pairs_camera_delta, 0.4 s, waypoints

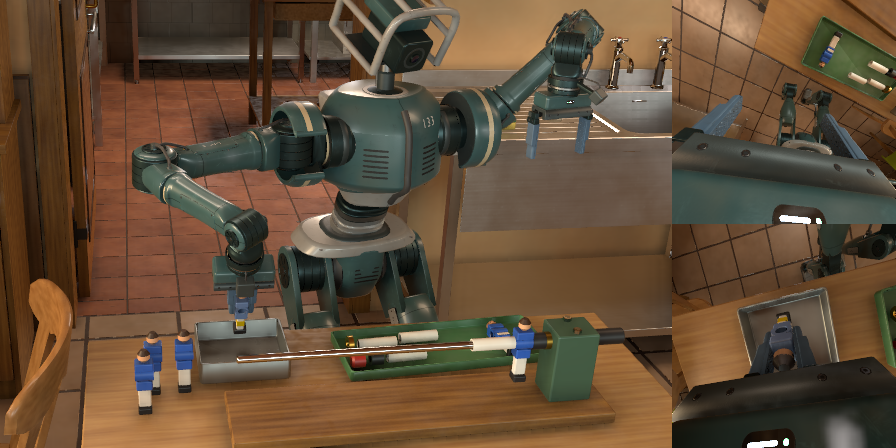R -180 155 1850, -11 69 71, 98 -3 19, 24. L 447 -151 1983, -5 92 39, -91 12 -39, 110. Base. Camera 984, 5 -92 -39

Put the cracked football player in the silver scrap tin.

R: position x=-2 y=+35 z=+19 rotation rx=+14.0 ry=-0.4 rz=+3.1 grip=-2 | L: position x=+0 y=+0 z=+0 | base forward=+0 left=+0 turn_left=+0.0
